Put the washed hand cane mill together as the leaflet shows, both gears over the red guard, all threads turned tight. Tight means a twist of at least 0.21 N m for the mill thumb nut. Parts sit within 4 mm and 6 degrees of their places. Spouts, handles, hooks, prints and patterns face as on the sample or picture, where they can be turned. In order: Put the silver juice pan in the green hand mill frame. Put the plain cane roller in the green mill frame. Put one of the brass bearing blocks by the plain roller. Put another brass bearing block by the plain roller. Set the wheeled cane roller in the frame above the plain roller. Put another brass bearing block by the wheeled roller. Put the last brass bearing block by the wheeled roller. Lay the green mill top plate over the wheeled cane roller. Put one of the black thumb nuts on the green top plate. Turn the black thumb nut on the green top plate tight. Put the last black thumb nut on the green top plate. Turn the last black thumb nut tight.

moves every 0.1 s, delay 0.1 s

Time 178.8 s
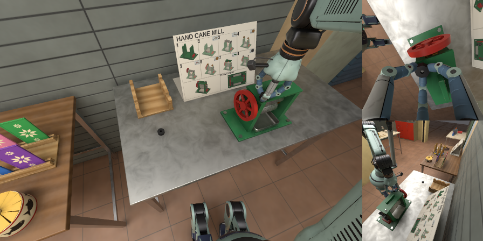C555 R570596346500600499567501574023t500480646i516511646m483510646e553510264

R499500499500554500500i473480479m528479478
R499499499500553500500
R499500500500553499500
R499500500500553499500
R499499500501553500500
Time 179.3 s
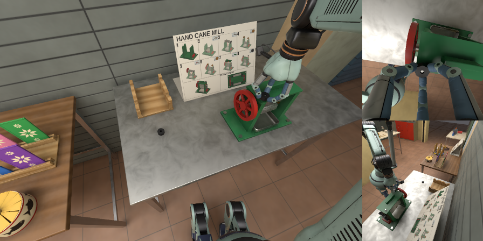C555 R570596346500600499599499483023t500480646i516511646m483510646e553510264

R499500500501555500500
R499500500500553500500i473480479m527478478
R499500501500553500500
R499500501500554500500
R499500501500549499500
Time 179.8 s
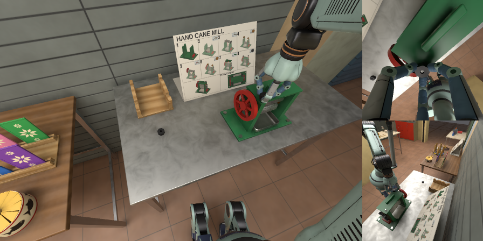C555 R570596346500600499537499407023t500480646i516510646m483510646e553510264

R499500501500531499500
R499499501500511500500i474479480
hold
hold
Rt500514494i486489492m515488491
R499498501500496500500t500501500i499500500m501500500
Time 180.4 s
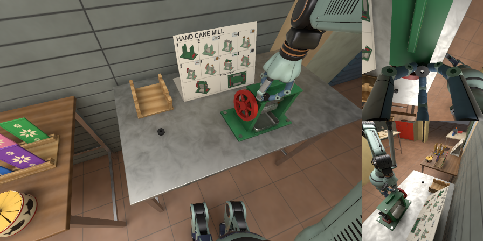C555 R570596346500600499510499401023t500480646i516510646m483510646e553510264

R499497501500477500500t500498500i502501500m498501500
R499497501500457500500t500496500i503501500m497502500
R500498501500448500500i503500499m497501499
R500499501500446500500
R500499500500446500500
